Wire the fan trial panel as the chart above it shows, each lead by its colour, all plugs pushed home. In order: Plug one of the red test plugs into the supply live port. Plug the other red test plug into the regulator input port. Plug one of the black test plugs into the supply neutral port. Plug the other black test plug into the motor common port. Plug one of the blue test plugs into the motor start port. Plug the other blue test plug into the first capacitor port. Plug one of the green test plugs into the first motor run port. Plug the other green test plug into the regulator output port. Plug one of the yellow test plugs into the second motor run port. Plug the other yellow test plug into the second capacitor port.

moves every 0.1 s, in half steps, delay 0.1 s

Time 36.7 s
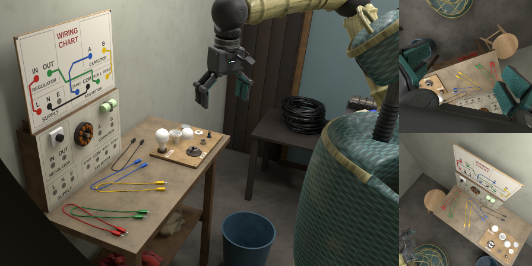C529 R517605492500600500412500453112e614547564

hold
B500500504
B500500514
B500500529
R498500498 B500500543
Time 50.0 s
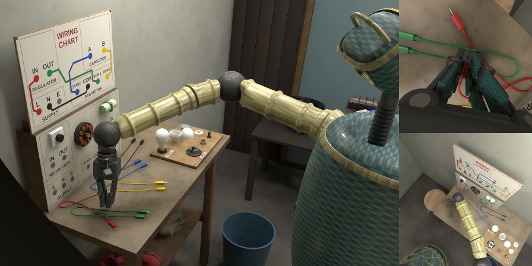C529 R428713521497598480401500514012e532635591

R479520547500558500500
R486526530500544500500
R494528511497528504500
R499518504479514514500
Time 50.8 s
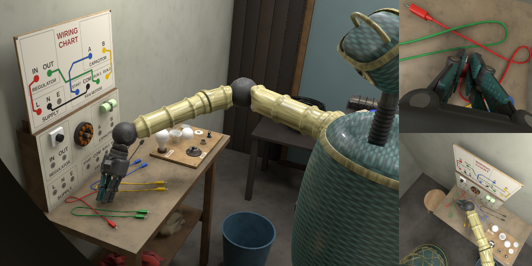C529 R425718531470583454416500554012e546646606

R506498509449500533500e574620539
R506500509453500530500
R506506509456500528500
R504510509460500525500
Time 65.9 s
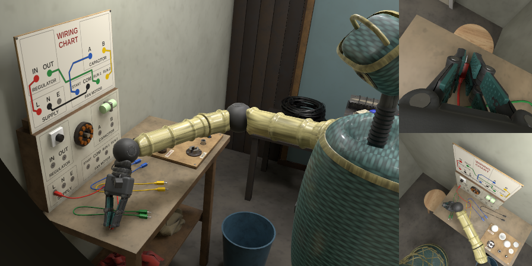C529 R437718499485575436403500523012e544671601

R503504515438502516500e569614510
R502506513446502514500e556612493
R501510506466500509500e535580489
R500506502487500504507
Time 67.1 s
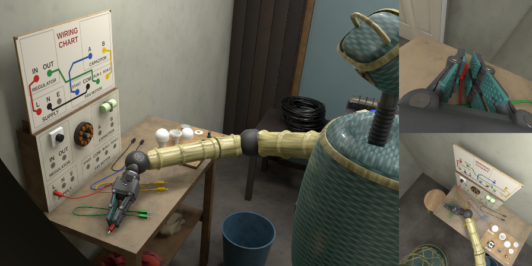C529 R437718503478537410403500523011e560700603

hold
R500478510502508500500
R501452525506516499500
R490432539516528499500
R475428546527540495500e509394549
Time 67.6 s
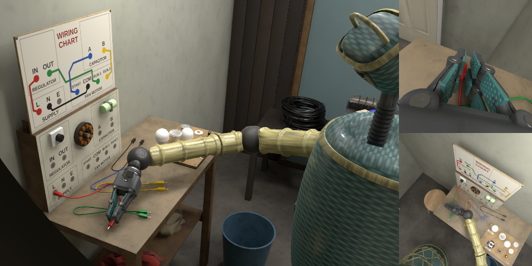C529 R437713505473539412404500529011e562695606

R464438548534544491500e495396534
R458450547535546489500e480390518
R450456545536548485500e466372506
R446456546536550481500e453364489
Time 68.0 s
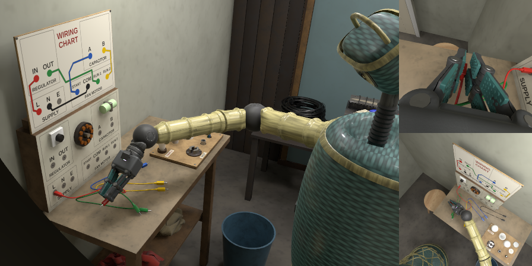C529 R430700515451559436418495557011e561673614

R444456546533556478500e443378470
R443456542524562480500e443394460
R449456529512566492500e449424459
R459456510499568504500
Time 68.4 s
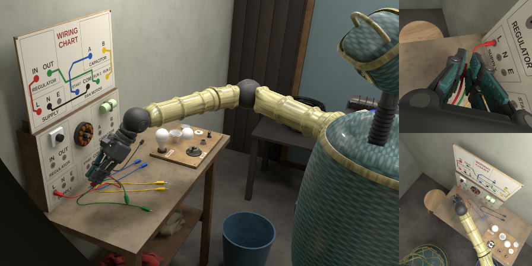C529 R418690525443577473447490584011e550647609

R476462489490562520500
R489468471487556534500e484516487
R496474460489552545500
R494478456492550549500
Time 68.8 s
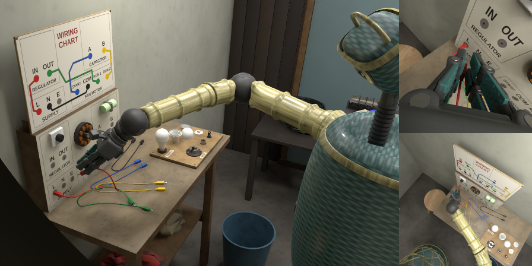C529 R412682524427568499491492599011e545642604

R483486464497548546500
R470492476500548539500
R463500493501540525500
R462508505500526510500
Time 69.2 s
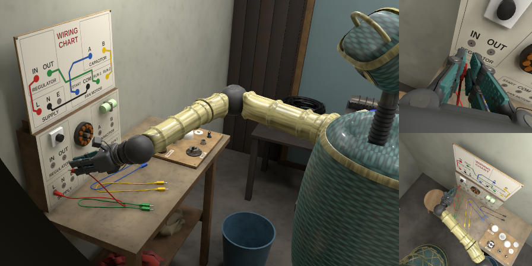C529 R408677517413541527529499596011e535651594

R474506509502514502500
hold
R500502498
hold
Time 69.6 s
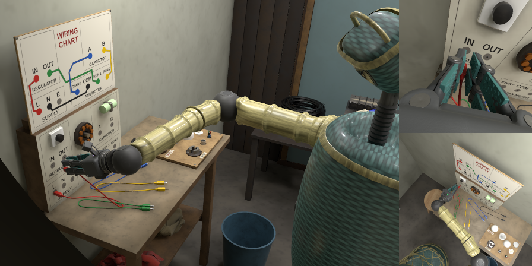C529 R403678519415537538541500591011e530653588

hold
R500500502
R500500502
R500500502
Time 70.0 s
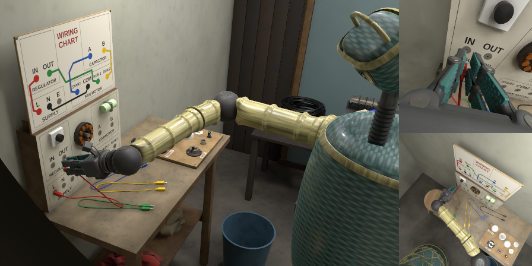C529 R403678518415537538541500591011e530653588

hold
hold
R487498506498500500500
R476498509
R471498511
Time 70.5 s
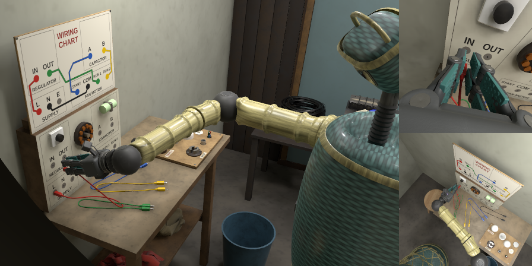C529 R401678519415537538541500591011e529653588

R471498513
R478500510
R484502507
R489502504
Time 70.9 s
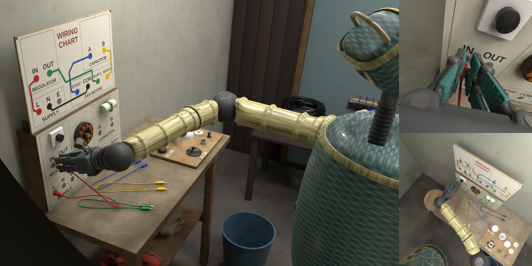C529 R395678522415538538541500591011e528653586

R493500505
R495500503
hold
hold
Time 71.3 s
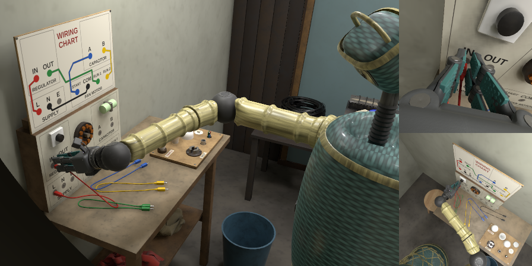C529 R394678522415538538541500591011e528653585

hold
R491500504
R484500507e497508495
R480500510
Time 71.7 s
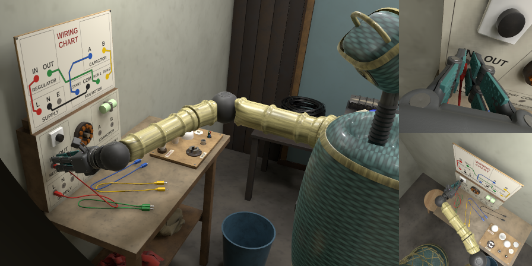C529 R393678523416538538541500591011e528653585

R475500511
R478502510
R482502511
R484502509
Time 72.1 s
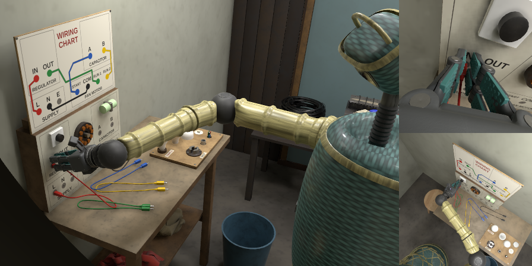C529 R392678523416539538541500591011e527654584

R488502508
R495502503
R502502500
hold
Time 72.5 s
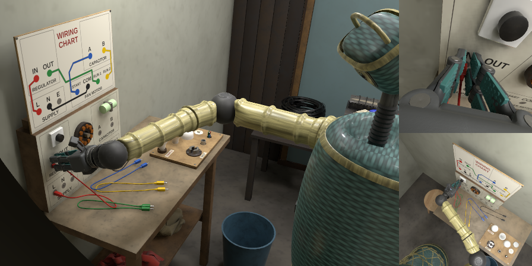C529 R392678523416538538541500591011e527654584

R502500500
hold
hold
R502500500500502500515
hold
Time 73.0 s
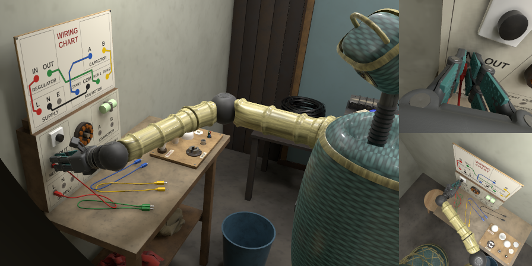C529 R392679523415537538541500591011e527654585

hold
hold
R513496496498502498500
R536490491495508493500
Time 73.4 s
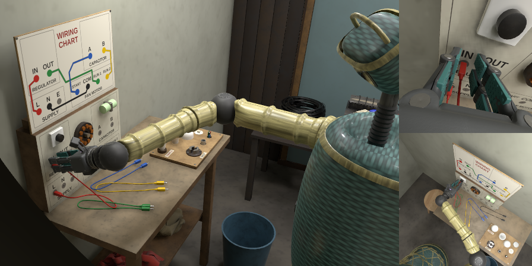C529 R392679523416537538542500591026e527654585

R560486506488512487500
R575488541477512483500
R579492575469512482524
R576498588467510481500e572516578
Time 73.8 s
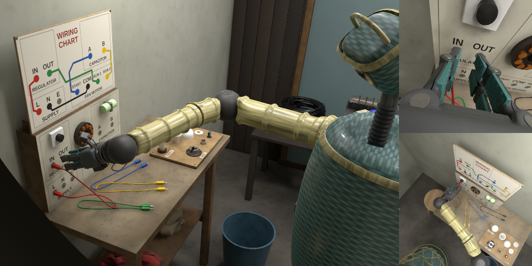C529 R404676526422548540548505588026e532653591

R572500592467508483500
R568502597464506485500
R567504603464504487500
R567506607466504487500e598524570
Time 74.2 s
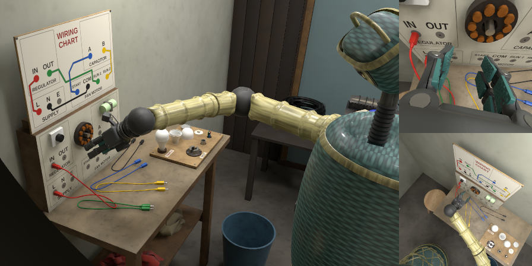C529 R420676546431566530555521581050e549656608

R565508607466504487500e598526562
R561508606466504487500e597520556
R556512609470506488500e589514546
R550516610472508486500e577514536
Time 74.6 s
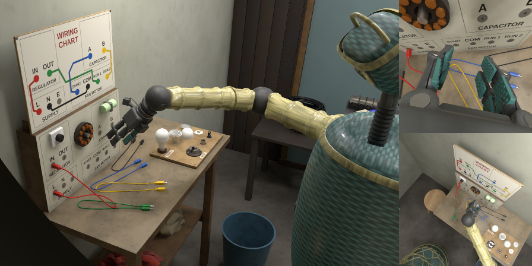C529 R434678569438577513559536572050e571661622

R541520610476512485500e562510527
R534522609480516486500e547504520
R522528606483522482500e528498512
R512532606488528479500e507494504
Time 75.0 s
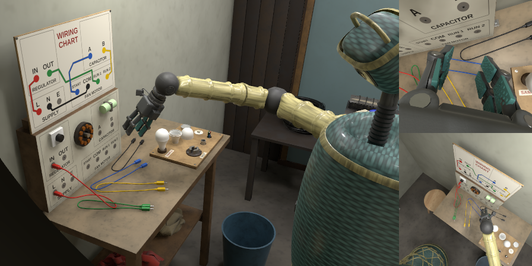C529 R444682593447585502569542559050e585663628

R498536602492534478500e483492495
R486538593497538475500e456492483
R475538587500542471500
R470540582500544469500
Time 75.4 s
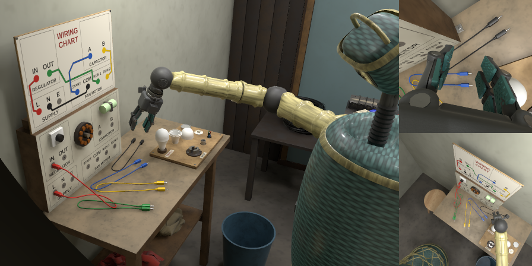C529 R444690616463593506587532537050e582662627

R468544577498546471500
R468548577495546473500
R470552571493546474500
R476558558488542479500
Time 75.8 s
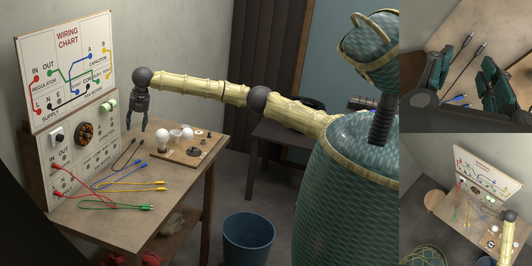C529 R438700634488599510599512504050e564659618

R482556537488534487500
R493548517491524494500
R499534504494514499500
hold
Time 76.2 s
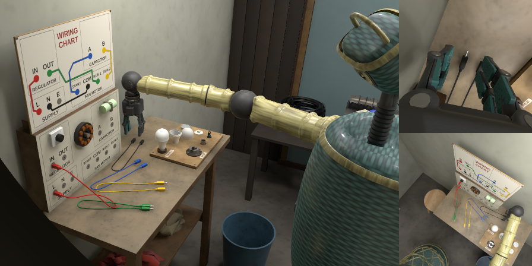C529 R434712644501600501598500478050e549660607

hold
hold
R500500500
hold
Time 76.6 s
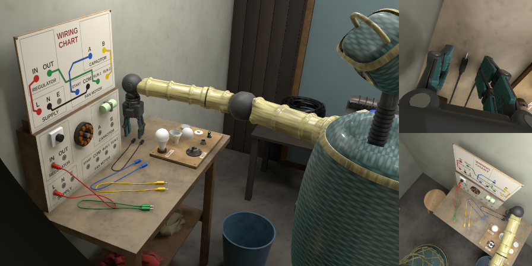C529 R434714643500600500597500476050e548661607

R502500500500502500500
R500498498
hold
hold
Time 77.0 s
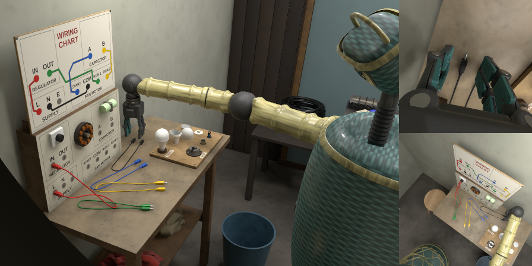C529 R434714644500600500597500475050e549661607

hold
R497516495500496500476
R495530493500494500500
R497530495500496500500
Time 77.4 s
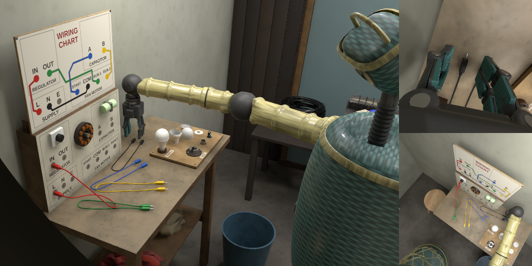C529 R434716643500600500597500476049e548661606

R498520500
R500510500
hold
hold
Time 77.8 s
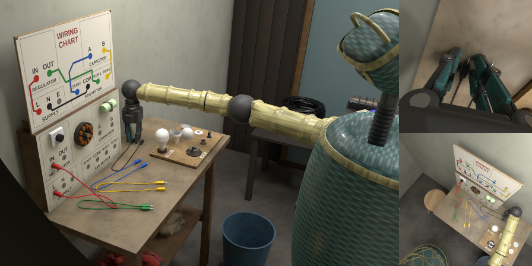C529 R434721643500600500598500478026e548664605

R500498498500500500485
hold
hold
hold
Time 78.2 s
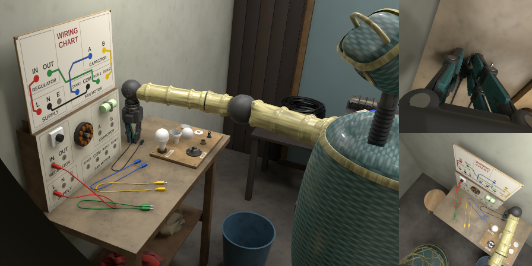C529 R433721643500600500598500478012e548664605

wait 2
R500500500
R500496498500498500500
R502476490502492502500
R506454481501484506500e529496526
R514446458502474513500e559506544
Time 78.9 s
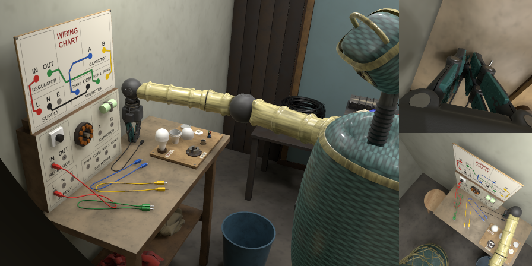C529 R434717642499600500598501482012e549663607

R521450433501468516500
R528456418500464520500
R535460407497462524500
R539468404494460519500
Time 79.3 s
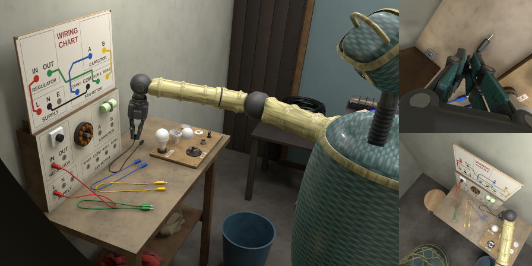C529 R439707627485599500599515507012e564665617

R542478402493458513500
R546494403495456503500e540518516
R551510408499454494500e527516509
R553526417505454485500e508510502
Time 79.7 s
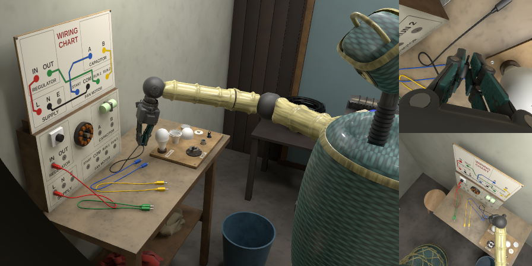C529 R449703606479598492590522537012e578668624

R554536425510454480500e495504497
R550548432513456478500e489506494
R544554443514460480500e489508494
R531554459511468486500e487514491
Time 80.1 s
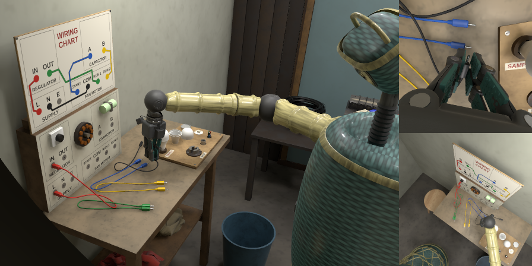C529 R460712591495600497575506566012e579670624

R514546478505478493500
R506526491511488508500
R504506493525494527500
R505492493537498542500
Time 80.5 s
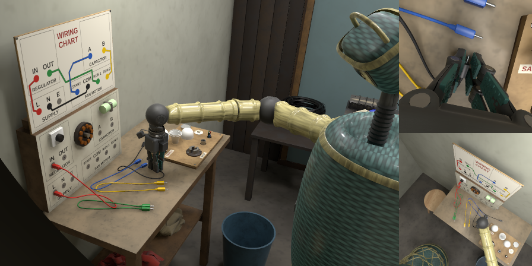C529 R463720586493600506565500576012e579672624

R508490491541500551500e555506521
R508490491542500553500e552516516
R509494494544500554500e545522511
R509496494544500554500
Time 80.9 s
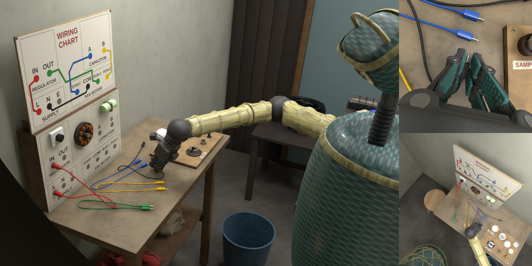C529 R465718585458584536564500577012e590673628

R510500490543500551500e526514505
R510502490539500549500e514506503
R508506491535500542500
R505508493523500529500
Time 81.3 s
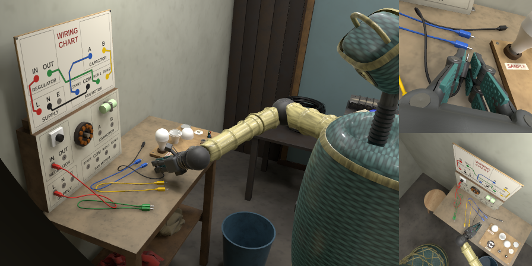C529 R467718583433548556564500577012e595676629

R503508496510500512507
hold
hold
R498506500
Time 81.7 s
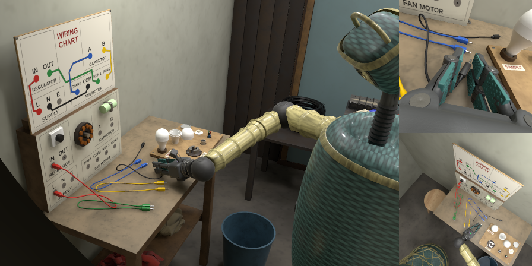C529 R468718582429537560564500577019e596679629

R496506499498500498481
hold
R498506500
hold
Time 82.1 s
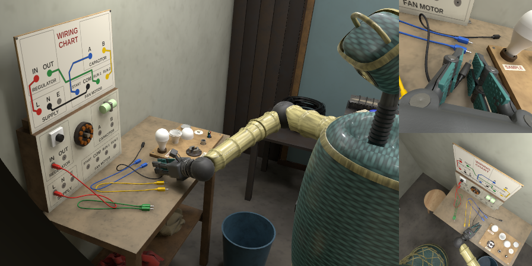C529 R468718582429537560564500577019e596679629

hold
R500506502
hold
hold
R507478493500500498500
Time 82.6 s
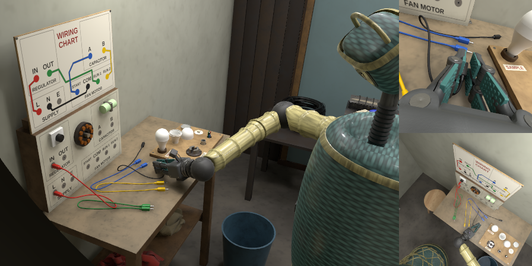C529 R468718582428537559564501577011e596679629

R510448480500498498500
R496420456498496498500
R476410434498494498500
R457410418499492496500
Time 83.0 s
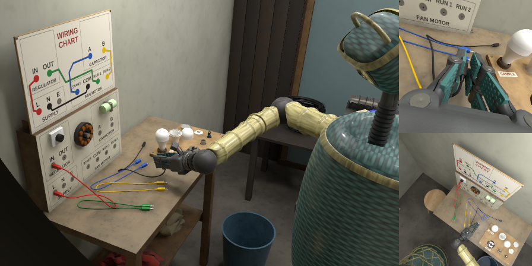C529 R468706575427538557562500578011e594675629

R446420414499490496500e412474470
R436434410498490498500
R428452408498490500500
R420474409498490500500
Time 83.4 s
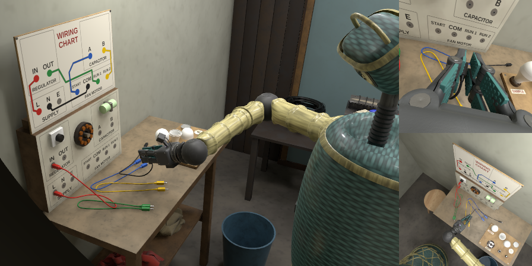C529 R455689556424540551556500583011e575668623

R414498412498488498500
R408522419498488498500e416514439
R407542425498488498500e425526436
R406556430498490500500e431530435
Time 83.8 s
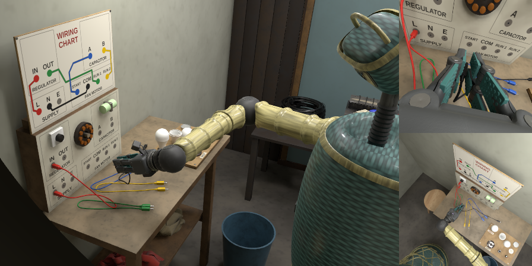C529 R436691537422543545550500587011e554667610

R404560440498490500500e439530437
R405556457500490498500e448524443
R409546476500490498500e460518453
R427532498498492500500
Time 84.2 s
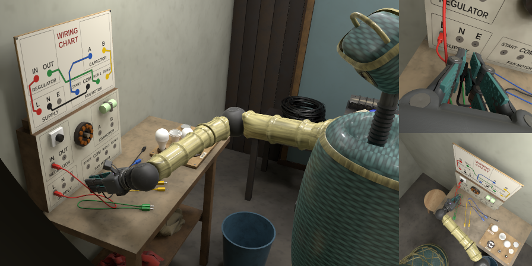C529 R415702526420544540544499590011e540673596

R449518512
R475508511
R493504505500498500500
hold
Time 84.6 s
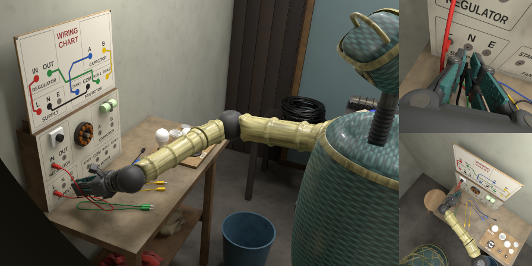C529 R405706526419545537541500591011e536674591

hold
hold
hold
R489496506498500498500
R475494511
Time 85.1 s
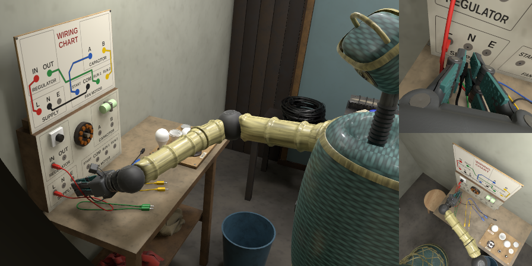C529 R405706527418545537541500591011e536674591

R469494512
R471498513
R477500512
R484502509
